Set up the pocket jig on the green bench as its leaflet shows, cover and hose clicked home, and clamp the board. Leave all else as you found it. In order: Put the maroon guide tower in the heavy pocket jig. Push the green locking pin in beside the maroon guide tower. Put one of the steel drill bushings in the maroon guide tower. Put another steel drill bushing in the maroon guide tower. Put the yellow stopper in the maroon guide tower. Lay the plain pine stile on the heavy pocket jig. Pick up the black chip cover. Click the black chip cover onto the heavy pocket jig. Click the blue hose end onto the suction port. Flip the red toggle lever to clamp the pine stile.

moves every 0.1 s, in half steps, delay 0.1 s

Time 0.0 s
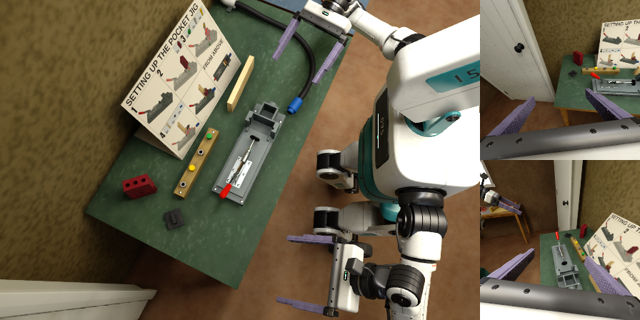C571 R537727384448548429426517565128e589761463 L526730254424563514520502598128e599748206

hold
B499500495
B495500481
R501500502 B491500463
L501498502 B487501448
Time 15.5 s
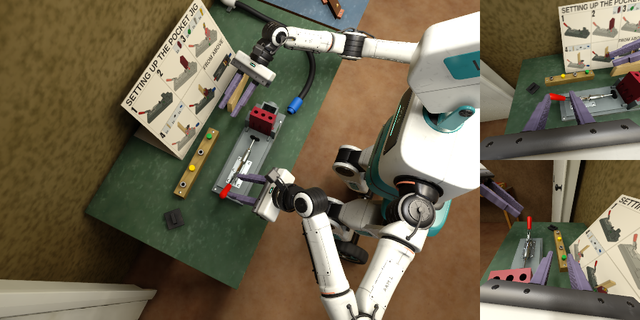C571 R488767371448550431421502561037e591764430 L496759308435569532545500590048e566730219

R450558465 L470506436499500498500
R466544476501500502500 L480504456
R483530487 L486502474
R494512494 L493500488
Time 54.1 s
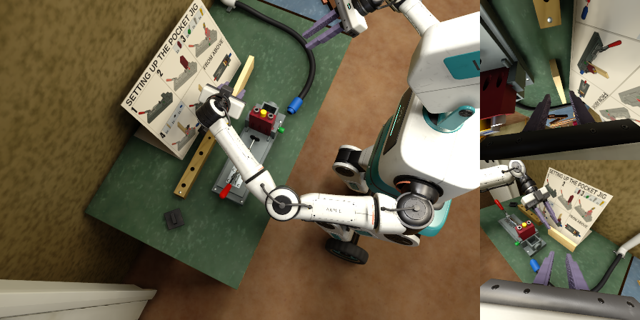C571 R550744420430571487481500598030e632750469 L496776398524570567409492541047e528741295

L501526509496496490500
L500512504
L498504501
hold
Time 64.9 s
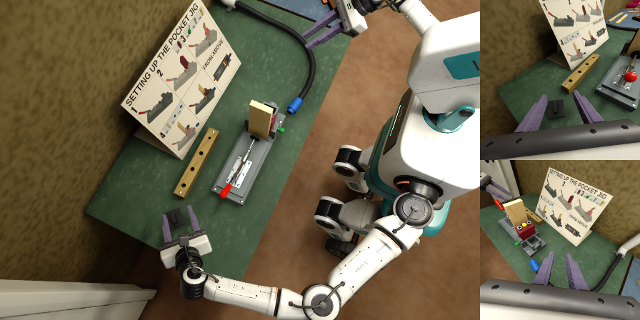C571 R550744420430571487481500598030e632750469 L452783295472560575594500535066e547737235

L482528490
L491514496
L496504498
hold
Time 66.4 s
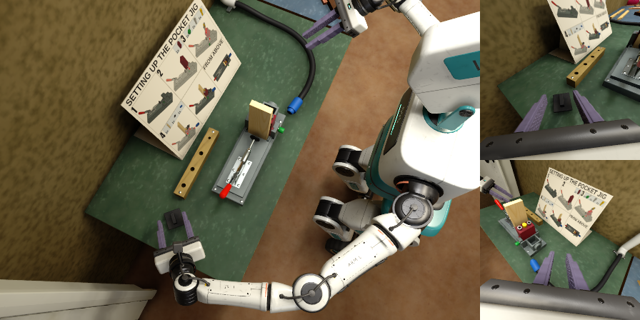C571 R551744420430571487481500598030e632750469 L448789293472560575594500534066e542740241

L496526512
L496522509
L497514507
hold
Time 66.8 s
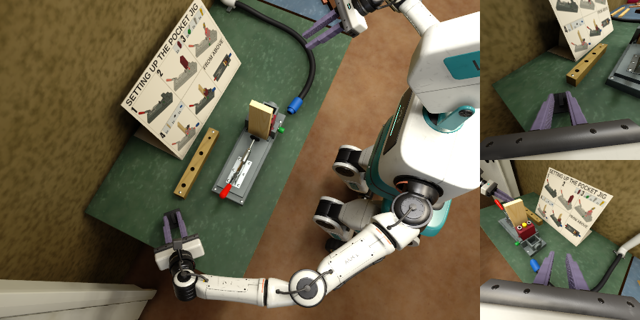C571 R550744420430571487481500598030e632750469 L448793296472560575594500534030e541742244

L500502500
L500500500500500500470
hold
hold
L500500500
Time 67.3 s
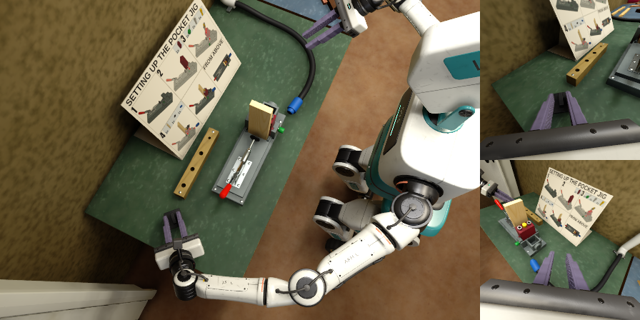C571 R550744420430571487481500598030e632750469 L448794296472560575594500534025e541743244

hold
hold
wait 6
L501484502
L506464506
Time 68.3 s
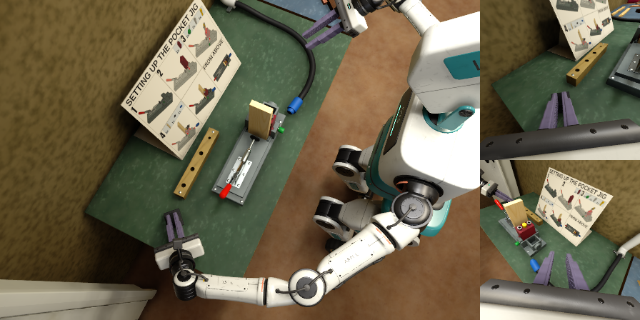C571 R550744420430571487481500598030e632750469 L448794296472560575594500534011e541743244

L517440520500498500500
L530422536500496500500
L539414547500492500500
L543414553502490499500
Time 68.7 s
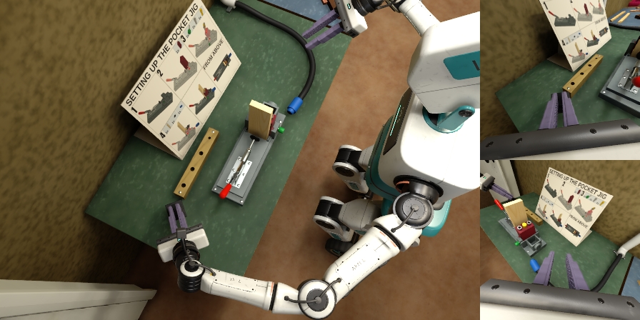C571 R550744420430571487481500598030e632750469 L452780301470560574593501537011e545738238

L546418558502490499500
L548420562502488499500
L549422564502486499500e518472484
Re496500498 L549424564502484499500
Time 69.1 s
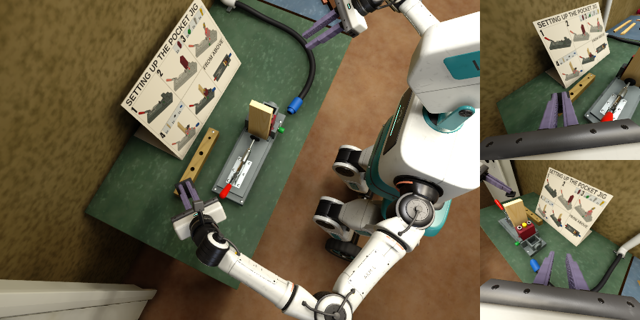C571 R550744420430571487481500598030e632750469 L462762314463560571589500546011e551732230

L550428565500484500500
L550430565500484500500e494476509
L551430567502484499500e488468515
L554434568501486497500
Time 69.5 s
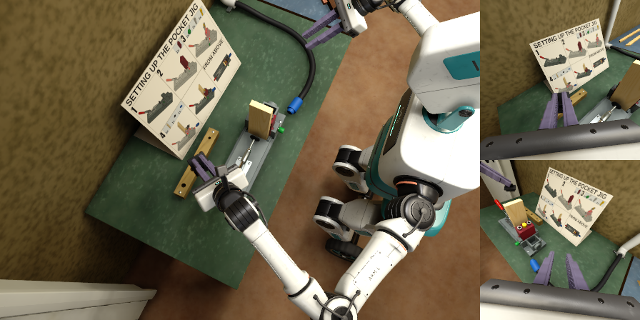C571 R550744420430571487481500598030e632750469 L473746328454560566583501556011e552727230

L555440572501486497500
L556442574502484499500
L558444574502484499500
L560448573500484500500
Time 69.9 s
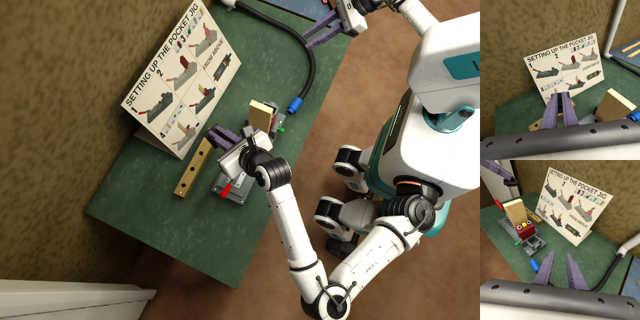C571 R550744420430571487481500598030e632750469 L485733344448560560576500565011e547720236

L562456577500484500500
L563464578502484499500e472440579
L564474580502484499500e478438585
L567486581500484500500e481442594
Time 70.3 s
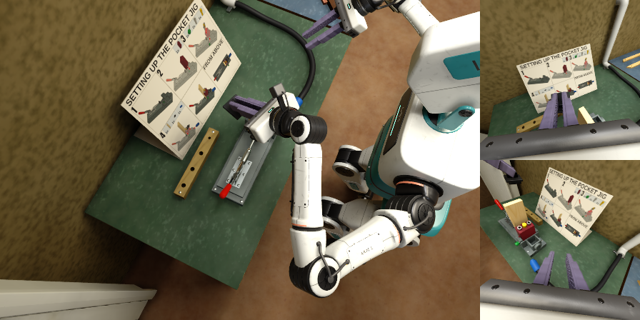C571 R550744420430571487481500598030e632750469 L498724361441560554567500574011e540709251

L569506580500484500500e486450601
L567526576502484499500e491460602
L561552563502486499500
L551576548500486500500
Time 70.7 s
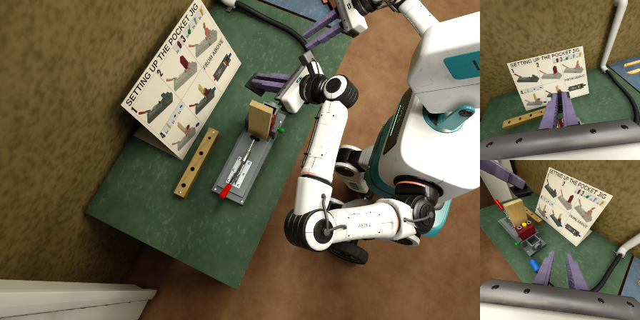C571 R550744420430571487481500598030e632750469 L513726378434560546558500582011e536697273

L537596529500486500500
L527604516502486499500
L517608504501486497500e488530552
L510608496499488498500e490532544
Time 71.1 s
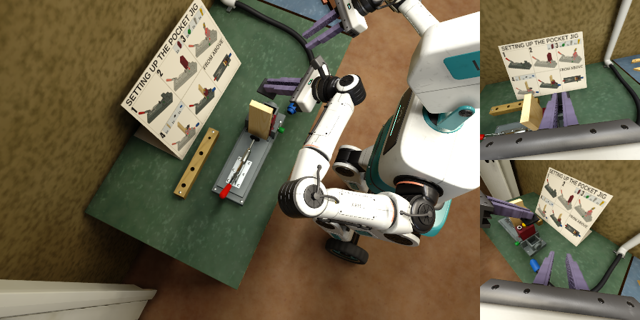C571 R550744420430571487481500598030e632750469 L520747383430560539548500588011e534700289

L507600493500492500500
L503588493500496500500
L501564494
L501544497
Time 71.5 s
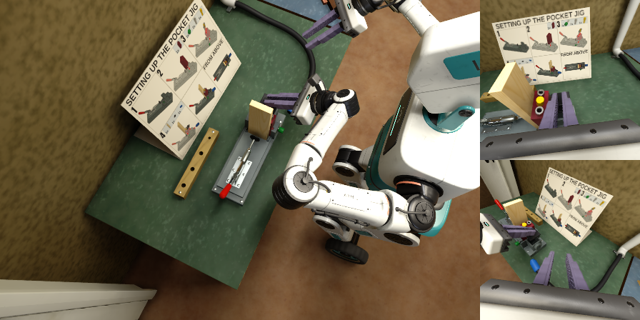C571 R550744420430571487481500598030e632750469 L522768382428560535544500590011e531708297

L501528497
L499516498
L499508498
L500502500500498500500
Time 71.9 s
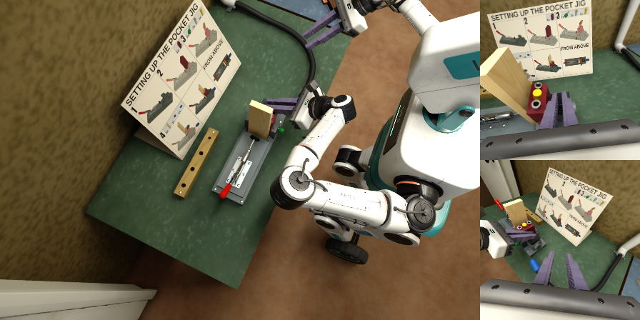C571 R550744420430571487481500598030e632750469 L522773382428560535544500590011e530712298

hold
hold
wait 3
L499506498
L498512497
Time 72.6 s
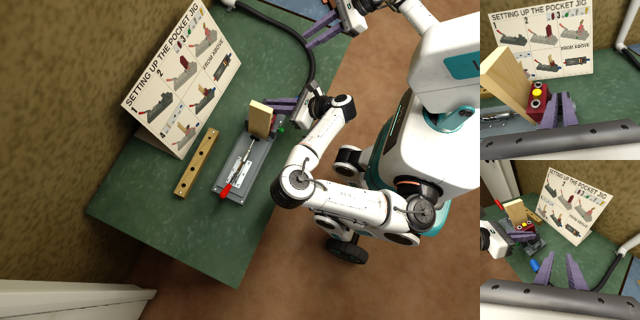C571 R550744420430571487481500598030e632750469 L522773382428560534543500590011e530712298

L499516498
L500520500
L502526499499500498500e499508506
L501532497498500497500e498510504
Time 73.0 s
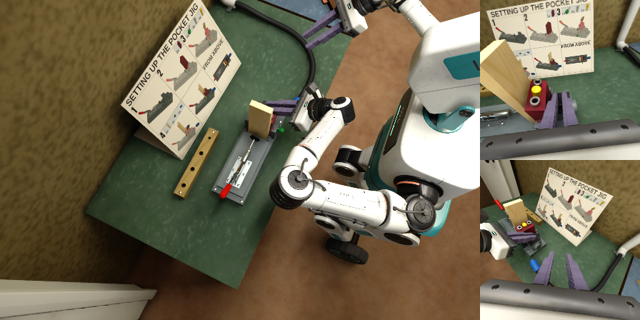C571 R551744420430571487481500598030e632750469 L521776381428560534543500590011e530714299

L500542496494500494500e497514502
L500552493492500491500e497518502
L500552493
hold
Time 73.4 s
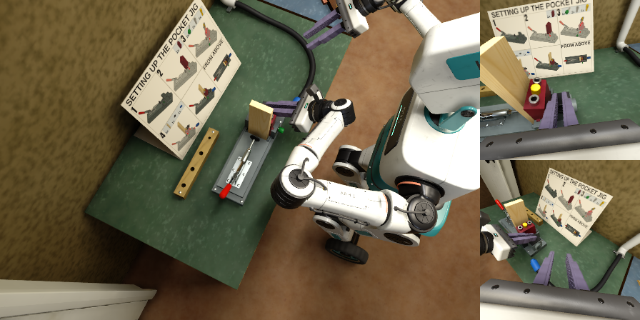C571 R551744420430570487481500598030e632750469 L521777381427559535543500590011e530714299

hold
L500554493491500489500
L500558493490500488500
L500560493489500486500
L500560493489502483500
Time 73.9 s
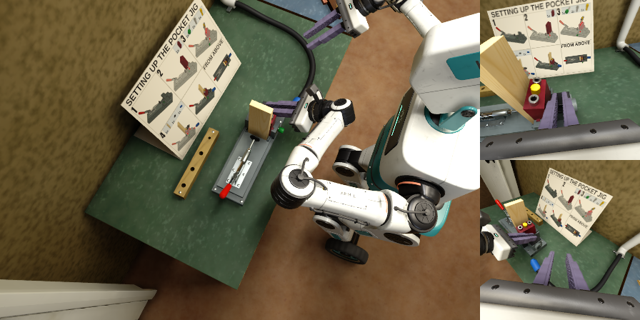C571 R551744420430570487481500598030e632750469 L521777381427559534543500590012e530715299

L500558493
hold
L500558493
L500558493490500488500
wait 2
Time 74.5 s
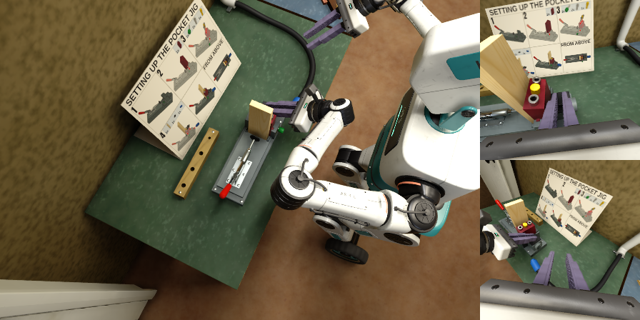C571 R551744420430570487481500598030e632750469 L521777381427560534543500590012e530715299

L500550493493500488500
L500540496494500490500
L499524498496500493500
L500508500498500497500
L498500501499500498500
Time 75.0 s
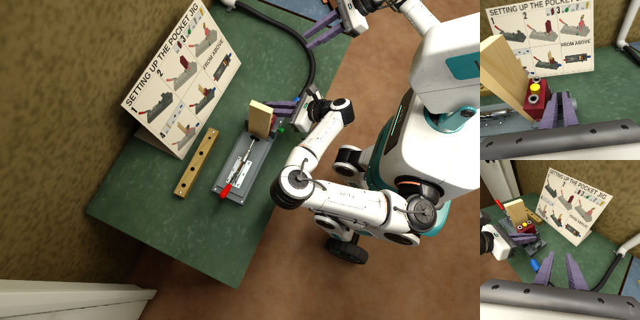C571 R551744420430570487481500598030e632750469 L521777381428560535543500590012e530715299

L498494501500500500500
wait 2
L498494501500500500510
L498494501501500502508
hold
